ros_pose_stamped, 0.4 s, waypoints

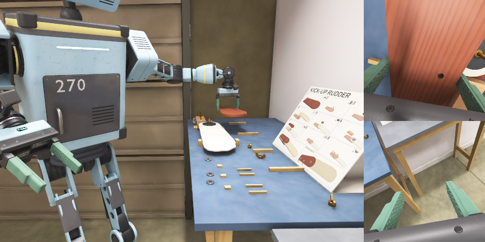R 453 -220 164, 74 35 -57, 43 -90 1, 70. L 151 793 115, 0 1 -100, -65 -76 -1, 106. Base. Camera 884 -325 348, -69 69 -23, 71 70 -2
right_pose: {position: {x: 0.4528, y: -0.2196, z: 0.1641}, orientation: {x: -0.865, y: -0.195, z: -0.452, w: 0.099}}
right_gripper: {position: 0.0695}
left_pose: {position: {x: 0.1513, y: 0.7932, z: 0.1152}, orientation: {x: -0.938, y: 0.346, z: 0.001, w: 0.005}}
left_gripper: {position: 0.1058}
base: {forward: 0.0000, left: 0.0000, turn_left: 0.000}

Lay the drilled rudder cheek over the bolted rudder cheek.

right_pose: {position: {x: 0.4521, y: -0.2188, z: 0.1646}, orientation: {x: -0.865, y: -0.195, z: -0.452, w: 0.098}}
left_pose: {position: {x: 0.1508, y: 0.7939, z: 0.1153}, orientation: {x: -0.938, y: 0.346, z: -0.001, w: 0.004}}
left_gripper: {position: 0.0936}
base: {forward: 0.0415, left: -0.0303, turn_left: 0.046}
